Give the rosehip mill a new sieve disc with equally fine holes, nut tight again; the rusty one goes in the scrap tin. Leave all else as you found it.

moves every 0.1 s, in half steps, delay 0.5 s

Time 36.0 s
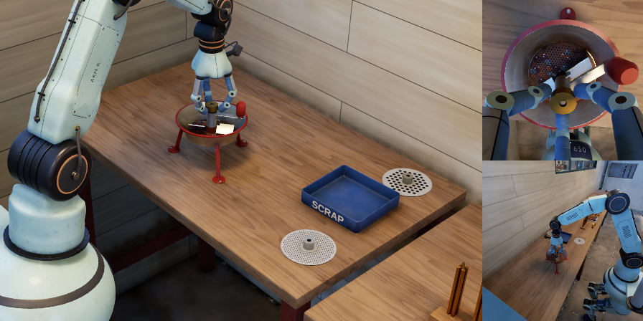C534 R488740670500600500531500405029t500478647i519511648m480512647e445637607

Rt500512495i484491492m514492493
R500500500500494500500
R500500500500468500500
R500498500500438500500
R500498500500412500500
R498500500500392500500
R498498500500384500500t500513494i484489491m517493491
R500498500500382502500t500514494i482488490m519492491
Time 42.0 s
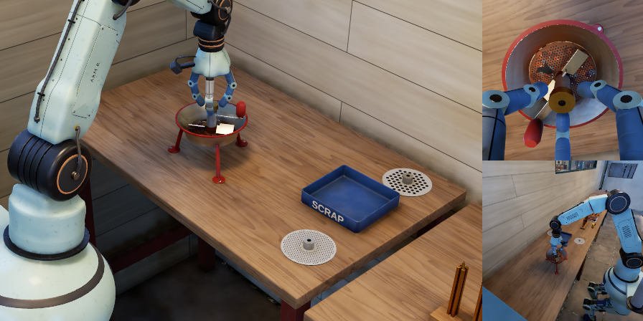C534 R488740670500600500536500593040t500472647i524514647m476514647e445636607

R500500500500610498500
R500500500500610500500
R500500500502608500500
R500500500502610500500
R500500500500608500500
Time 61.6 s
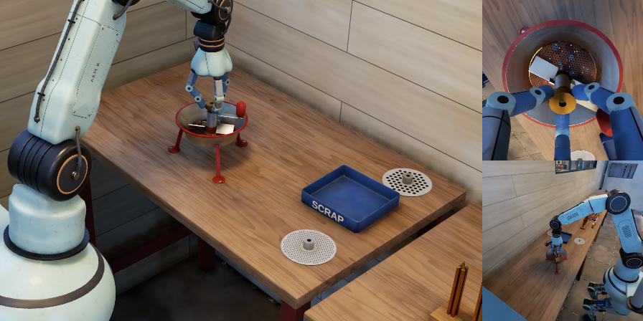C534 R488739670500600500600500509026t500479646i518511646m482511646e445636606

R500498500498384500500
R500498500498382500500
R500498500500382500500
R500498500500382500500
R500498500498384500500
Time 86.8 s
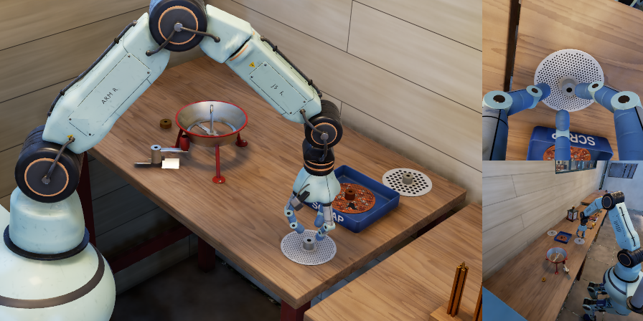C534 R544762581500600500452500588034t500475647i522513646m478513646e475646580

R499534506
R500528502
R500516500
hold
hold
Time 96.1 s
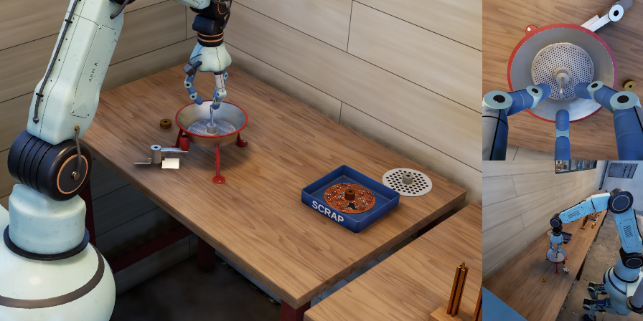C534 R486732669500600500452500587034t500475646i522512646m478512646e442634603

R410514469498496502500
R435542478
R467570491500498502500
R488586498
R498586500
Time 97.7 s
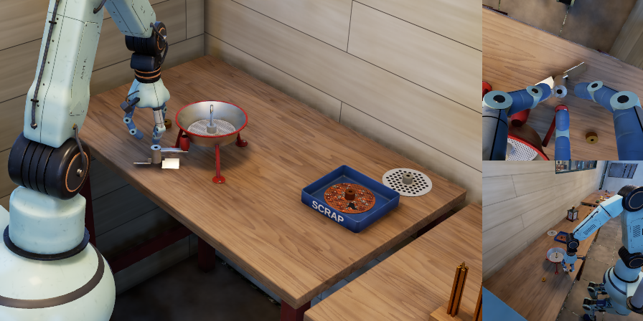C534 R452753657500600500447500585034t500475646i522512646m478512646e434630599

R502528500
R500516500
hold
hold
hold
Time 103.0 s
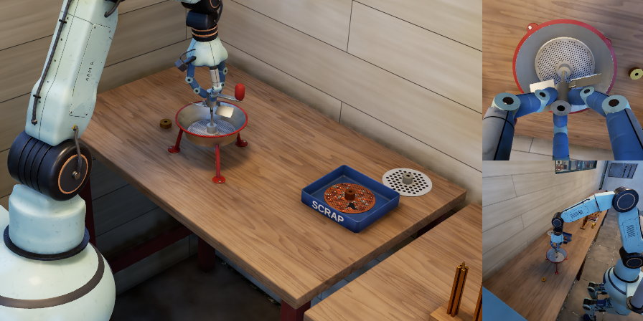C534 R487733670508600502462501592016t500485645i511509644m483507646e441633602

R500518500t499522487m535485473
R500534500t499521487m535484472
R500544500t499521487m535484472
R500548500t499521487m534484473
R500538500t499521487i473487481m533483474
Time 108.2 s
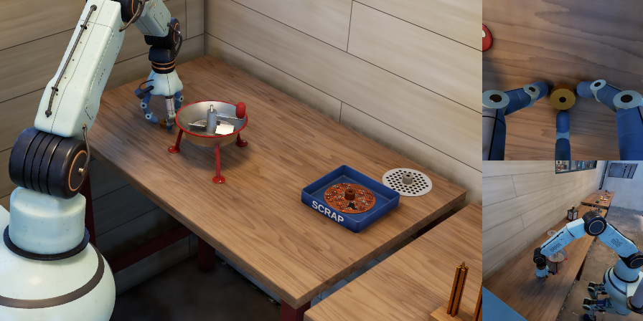C534 R456773706500600500462500593041t500471647i525514646m475514646e441660638

hold
Rt500505500m504498500
Rt500505500i496498500m504497500
Rt500505500i496498500m504497500
Rt500505500i496498500
Rt500503499i497498499m503498499
Rt500509496i489494495m511493495
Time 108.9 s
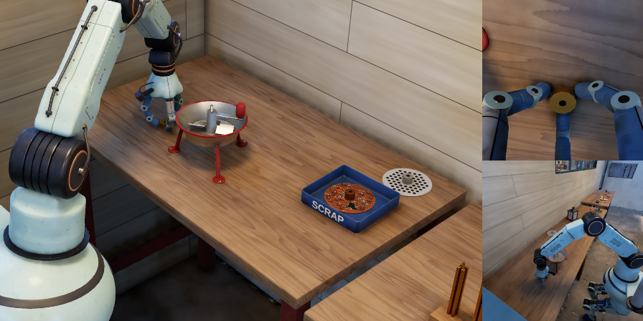C534 R456774706500600500462500593033t500476647i521512646m479513646e441660638

Rt500514493i482489490m518489490
Rt500516492i480488488m520488488
R500488500
R500468500i481489489
R502442498500482500500
R508422491500452500500
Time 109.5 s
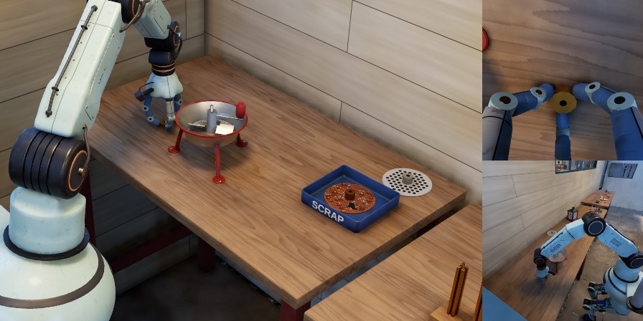C534 R456774706500600500462500593026t500480647i519511646m481511647e441660638

R517416479500432500500
R530418463500424500500
R543426450498422500500
R553434440498422500500
R559440433498422500500
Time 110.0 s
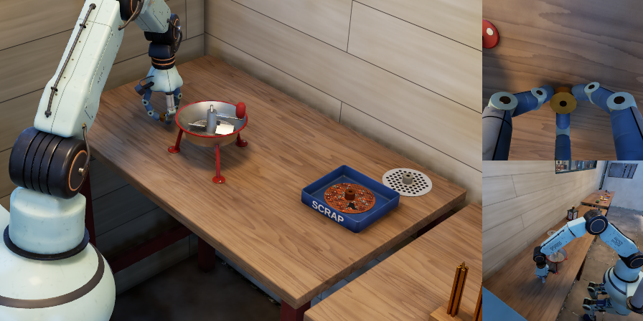C534 R457765706500600500453500588025t500480646i518510646m482511646e440654633

R559444431498422500500
R559444433498422500500
R559444433498424500500
R556450436498424500500
R554464436498422500500
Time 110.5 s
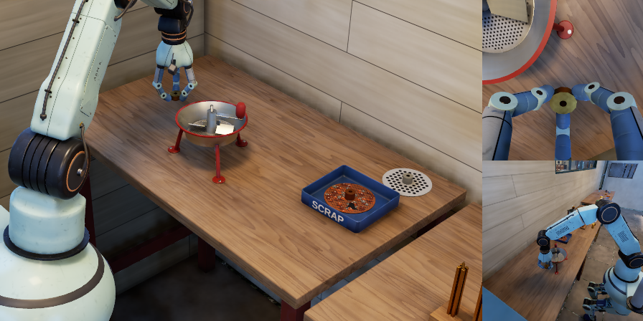C534 R468745693500600501406500535025t500480646i518510646m482511646e442642618

R541492451498428500500
R519526479498444500500
R505536497498462500500
R500520502
hold
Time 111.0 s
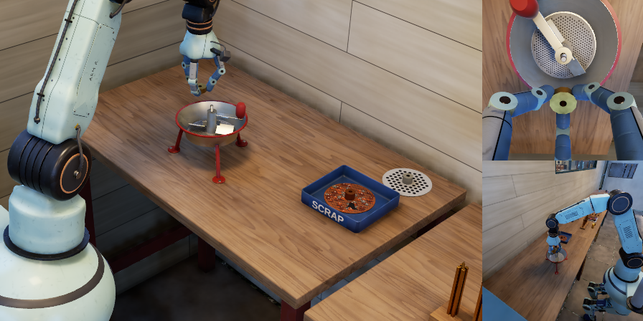C534 R485730673500600501410500457025t500480646i518510646m482511646e442634604

R500500500500500500500
hold
hold
R500502500
R502506500
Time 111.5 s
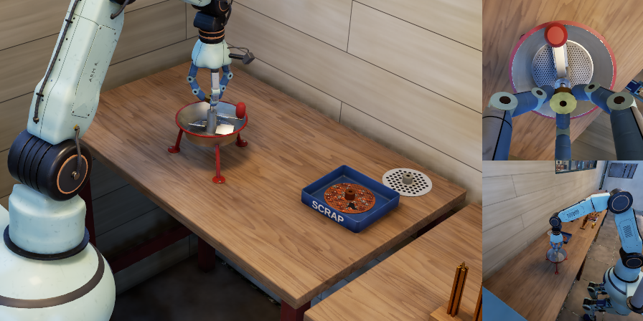C534 R487734670500600500426500433025t500480646i518510646m482511646e444635605

R502508500
R502510500
R500512500
R500512500
R500510500i480490489m518488490
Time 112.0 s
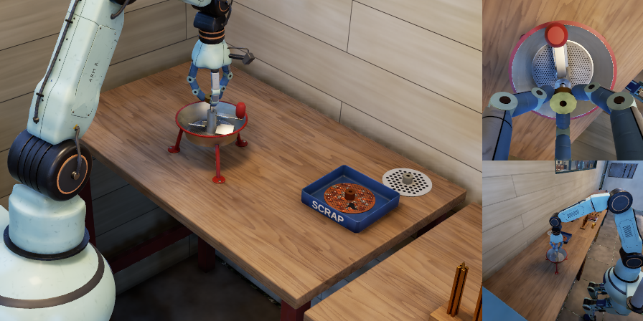C534 R488735670500600500426500432025t500480646i518510646m482511646e444635605

R500510500
R500508500
R500504500
hold
hold
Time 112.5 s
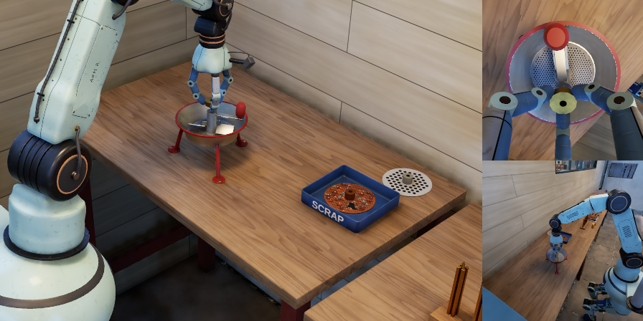C534 R488738671500600500426500432025t500480646i518510646m482511646e445636606

R500502500500530500500
R500502500500564500500
R500502500500590500500
R500502500500606500500
R500502500500612500500
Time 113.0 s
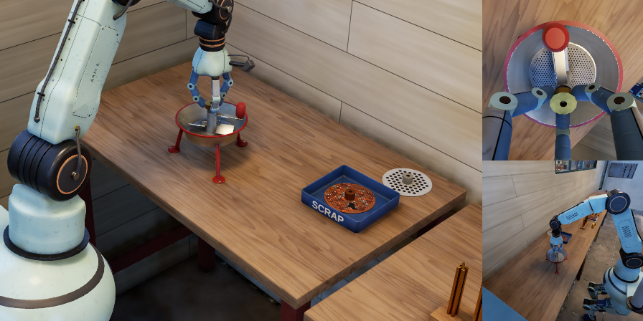C534 R488739670500600500424500435025t500481646i518511646m482511646e445636607

R500502502500612500500
R500502502500614500500
R500502502500614500500
R500502502500614500500
R502502502500612500500
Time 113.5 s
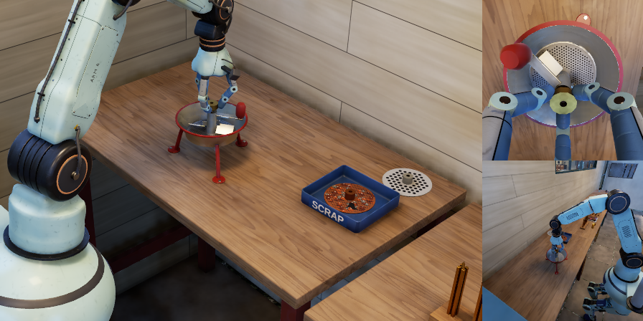C534 R488739670500600500400500509025t500480646i518510646m482511646e445636606

R502502502500612498500
R502502502500612498500
R502502502502614500500
R502502502502612500500
R502502502500612500500
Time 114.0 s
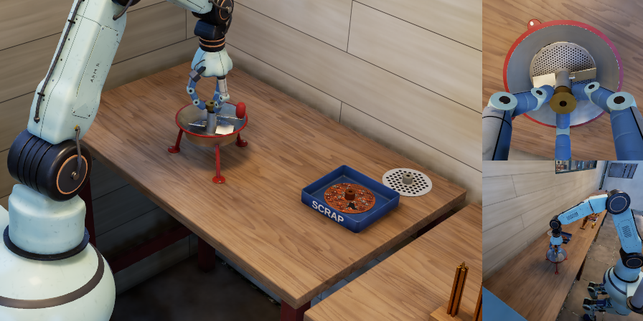C534 R488739670500600500460500592025t500480646i519510646m482511646e445636607

R502502502500614500500
R502502502500614500500
R502502502500612498500
R502502502500614498500
R502502500502614498500i480492490
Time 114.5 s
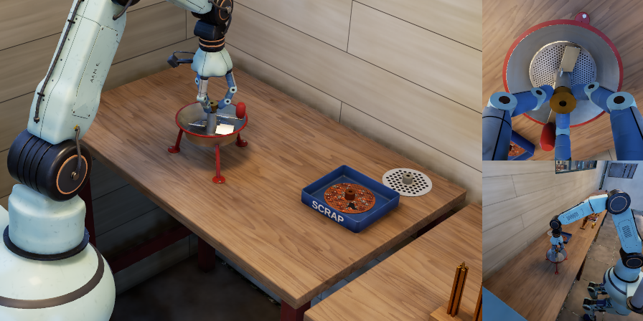C534 R488739670500600500561500580025t500480646i518510646m482511646e445636607

R502502500502612500500
R502502500500612500500
R502502500500614500500
R502502500500614498500
R502502500500614498500
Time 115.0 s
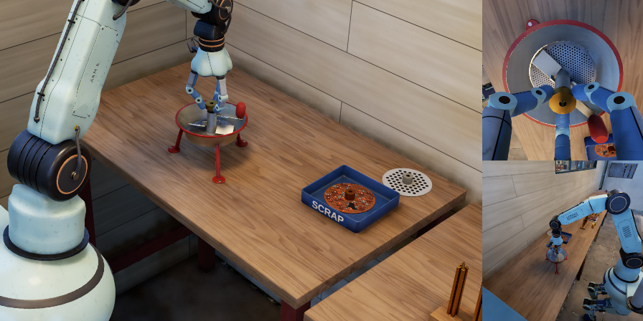C534 R488739670500600500599500485025t500480646i518510646m482510646e445636606

R502502500500612500500
R502502500500612500500
R502502500500604500500
R500502500500564500500i481490490
R500502500500524500500
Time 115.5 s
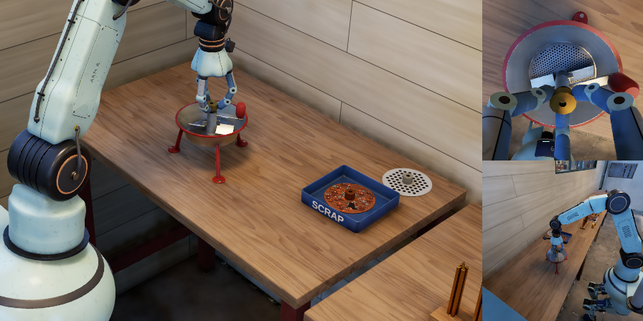C534 R488740670500600500535500406025t500480646i518511646m482510646e445636607

hold
hold
R500502500500496500500t500512495i486492493m514491493
R498502500500492500500t500504498i495497498m505497498
R498502500500478500500t500499500i501500500m499501500
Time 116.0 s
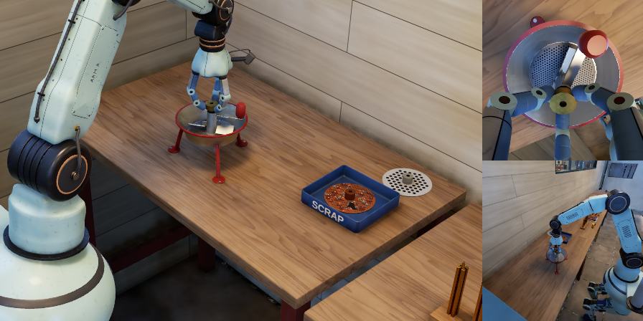C534 R488740670500600500465500406025t500480646i518511646m482511646e445636607

R498502500498456500500t500497500i502502500m497502500
R498502500498426500500t500495500i504502500m496503500
R500502500500402500500t500494500i505503500m495503500
R500500500500390500500t500495500i505502500m497502500
R500498500500390500500i502501500
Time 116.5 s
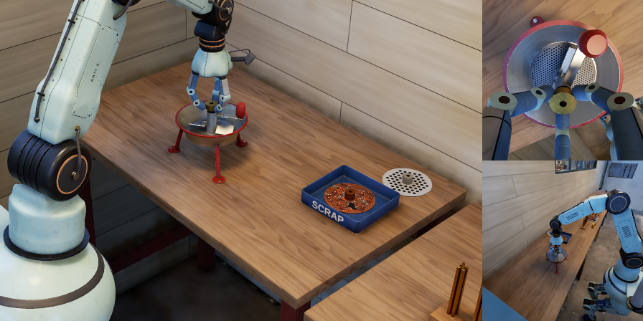C534 R488740670500600501476500403028t500479646i519511646m480511646e445636606

R500500500500388500500t500499500
R500500500500390500500
R500500500500388502500
R500500500500390502500
R500500500500390500500
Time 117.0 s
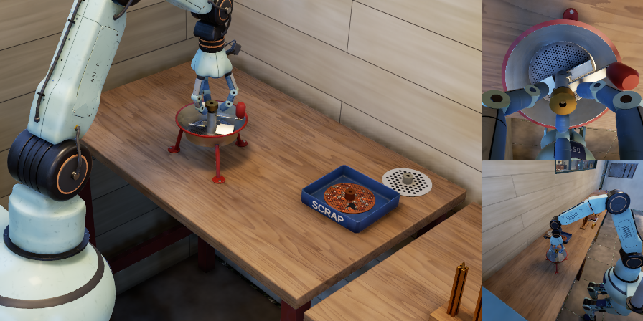C534 R488740670500600500563500423040t500472646i524514646m476514646e445636607

R500500500500390500500
R500500500500390500500
R500500500500388500500
R500500500500390500500
R500500500500390500500
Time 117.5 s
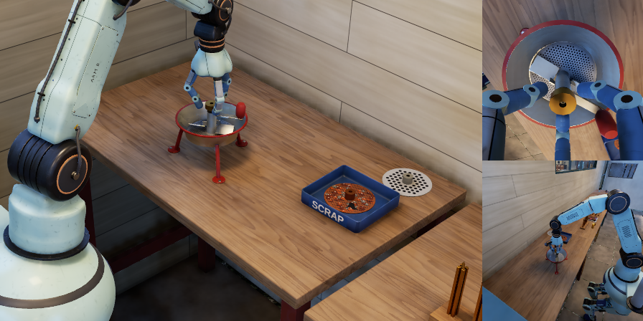C534 R488740670500600500600500506040t500472646i524514646m476514646e445636606

R500500500498390500500
R500500500498392500500
R500500500500390500500
R500500500500388500500
R500500500500390500500
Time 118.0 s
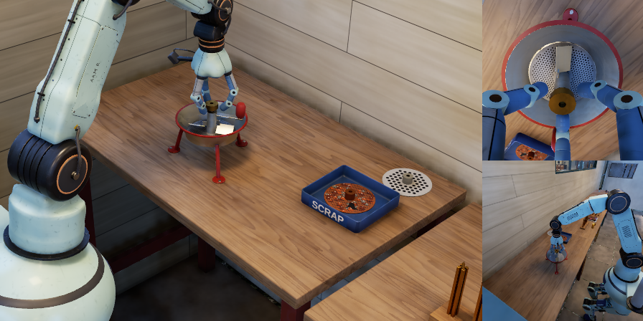C534 R488740670500600501545499589040t500472646i524514646m476514646e445636606

R500500500500390500500
R500500500498392500500
R500500500498390500500
R500500500500388500500
R500500500500398500500
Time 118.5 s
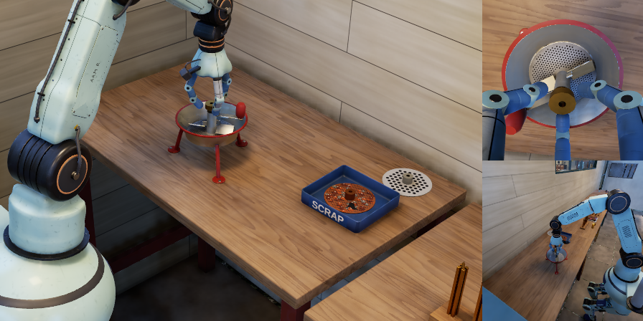C534 R488740670500600501445499584040t500472646i524514646m476514646e445636606

R500500500500438500500
R500500500500478500500
hold
hold
Rt500505500i497498500m503498500
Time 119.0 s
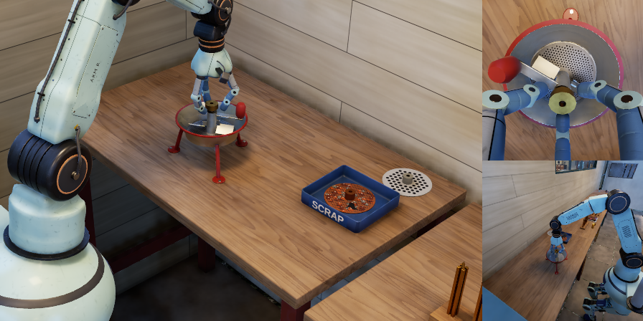C534 R488740670500600500400500492040t500472646i524514646m476514646e445636606

hold
Rm503498500
Rt500505500i497498500m503498500
Rt500505500i497498500m503498500
Rt500502500i497498500m503498500
Rt500499500i497498501m504498501
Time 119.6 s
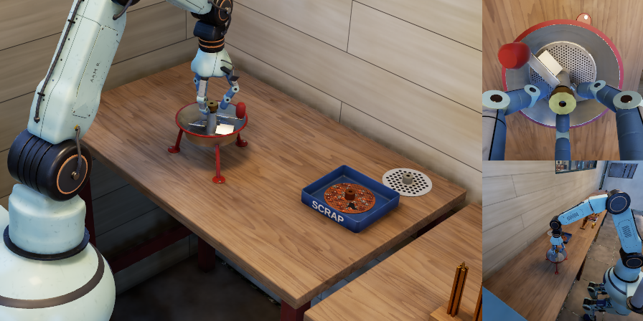C534 R488740670500600500401500488035t500475646i522513646m478513646e445636606

Rt500504499i497498499m503498499
Rt500511496i490494495m510494495
Rt500517493i483490490m517490490
R500500500500504500500t500518492i481489489m519489489
R500500500500530500500t500517492
R500500500500562500500
R498498500500586500500
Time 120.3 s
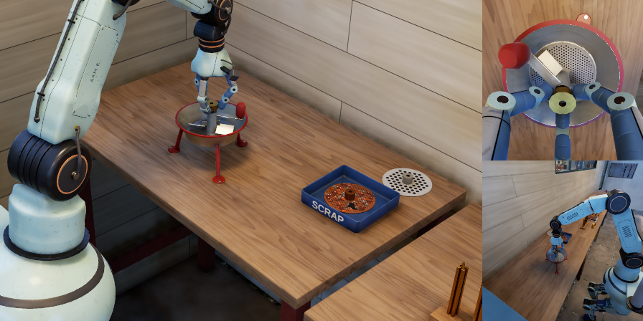C534 R488740670500600500401500488026t500479647i519511646m482510646e445636606

R498498502500602500500
R498500502500606500500
R498500500500608500500
R498498502502608500500
R500498502502608500500
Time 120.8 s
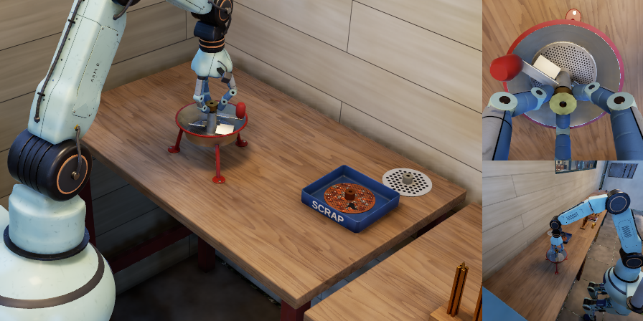C534 R488740670500600500407500538025t500480647i518510646m482511646e445636607

R500500502500608500500
R498500502500608500500
R498498502500608500500
R500498502502608500500m517488489
R500500502502610498500
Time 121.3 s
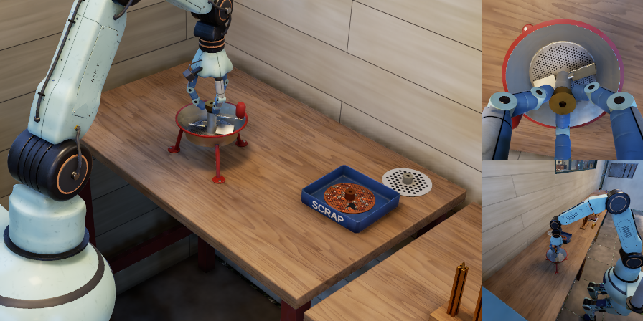C534 R488740670500600500475500597025t500480647i518510646m482511646e445636607

R500500502500608498500
R500498502500608500500
R500498502502606500500
R500500500502608500500
R500500500500610500500
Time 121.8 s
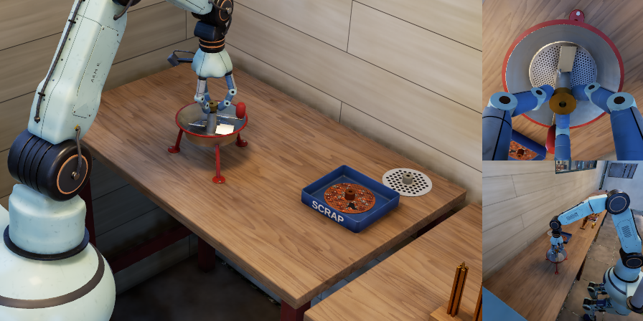C534 R488740670500600500569500572025t500480647i518511646m482510646e445636607

R500498502500608500500
R500498502500608498500
R500500500500610498500
R500500500500610500500
R500498500500608500500
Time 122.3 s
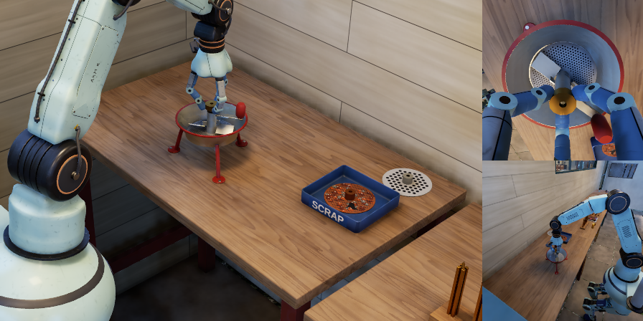C534 R488740670499600500598501479025t500480646i518511646m482510646e445637607

R500498500500608500500
R500500500500610500500
R500500500500602500500
R498498500500562500500
R498498500500522500500
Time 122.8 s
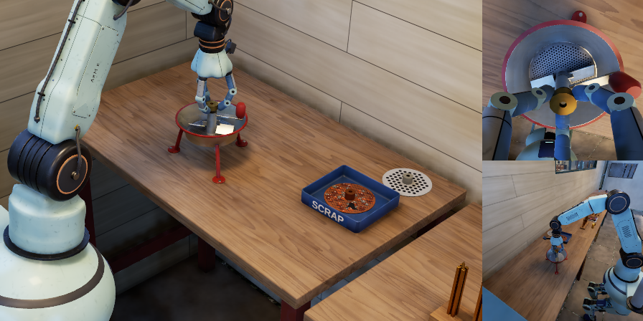C534 R488740670500600500523500403025t500480646i518511646m482510646e445637607

hold
hold
R500498500498498500500t500512495i487491493m514491493
R500498500498494500500t500504498i495497498m505497498
R498500500500478500500t500499500i501500500m499501500
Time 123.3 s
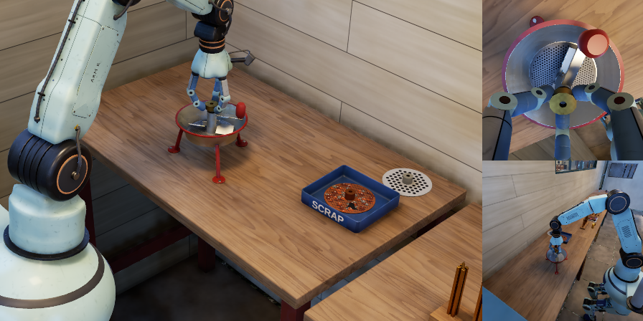C534 R488740670500600501465500406025t500480646i518511646m482510646e445636607

R498500500500458500500t500497500i503501500m497502500
R500500500500428500500t500495500i504502500m496503500
R500500500500402500500t500494500i505502500m495503500
R500500500500392500500t500495500i505502500m497502500
R500500500500390500500i502501500
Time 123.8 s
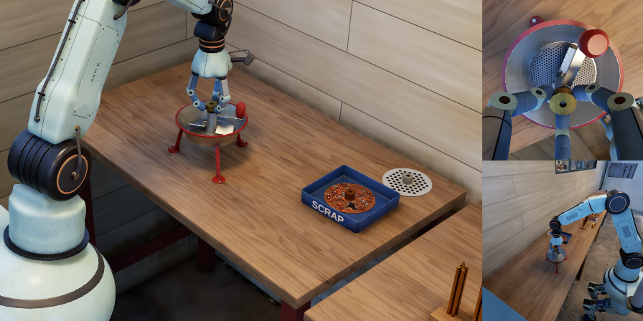C534 R488740670500600500472500404027t500479647i519512646m481511646e445637607

R500500500500390500500
R500500500500392500500m499500501
R500500500500392502500
R500500500498392502500
R500500500500392500500
